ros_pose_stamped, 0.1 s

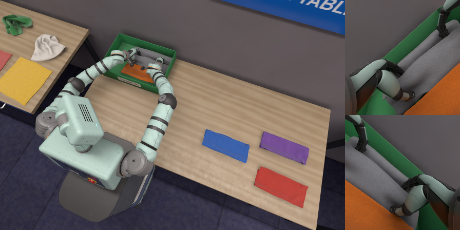R 746 -28 28, 21 14 -97, 98 -1 21, 48, tips 13 10 104, 17 69 105, 3 72 105. L 747 133 30, 21 -14 -97, -98 1 -22, 47, tips 13 -10 105, 18 -69 105, 3 -70 106. Base. Camera 85 -398 1122, 32 13 -94, 38 -93 0
right_pose: {position: {x: 0.7461, y: -0.0284, z: 0.0285}, orientation: {x: 0.699, y: 0.704, z: 0.122, w: 0.026}}
right_gripper: {position: 0.0482}
right_thumb: {thumb_x: 0.0131, thumb_y: 0.0100, thumb_z: 0.1043}
right_index: {index_x: 0.0174, index_y: 0.0691, index_z: 0.1049}
right_middle: {middle_x: 0.0028, middle_y: 0.0724, middle_z: 0.1046}
left_pose: {position: {x: 0.7467, y: 0.1335, z: 0.0298}, orientation: {x: -0.694, y: 0.708, z: -0.126, w: 0.028}}
left_gripper: {position: 0.0468}
left_thumb: {thumb_x: 0.0126, thumb_y: -0.0102, thumb_z: 0.1046}
left_index: {index_x: 0.0180, index_y: -0.0689, index_z: 0.1054}
left_middle: {middle_x: 0.0033, middle_y: -0.0703, middle_z: 0.1056}
base: {forward: 0.0000, left: 0.0000, turn_left: 0.000}

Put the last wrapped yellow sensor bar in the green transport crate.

right_pose: {position: {x: 0.7448, y: -0.0291, z: 0.0277}, orientation: {x: 0.699, y: 0.704, z: 0.122, w: 0.026}}
right_gripper: {position: 0.0470}
right_thumb: {thumb_x: 0.0133, thumb_y: 0.0101, thumb_z: 0.1043}
right_index: {index_x: 0.0177, index_y: 0.0693, index_z: 0.1046}
right_middle: {middle_x: 0.0030, middle_y: 0.0701, middle_z: 0.1053}
left_pose: {position: {x: 0.7467, y: 0.1322, z: 0.0298}, orientation: {x: -0.694, y: 0.708, z: -0.125, w: 0.027}}
left_gripper: {position: 0.0459}
left_thumb: {thumb_x: 0.0126, thumb_y: -0.0103, thumb_z: 0.1046}
left_index: {index_x: 0.0180, index_y: -0.0688, index_z: 0.1054}
left_middle: {middle_x: 0.0033, middle_y: -0.0686, middle_z: 0.1055}
base: {forward: 0.0000, left: 0.0001, turn_left: 0.000}
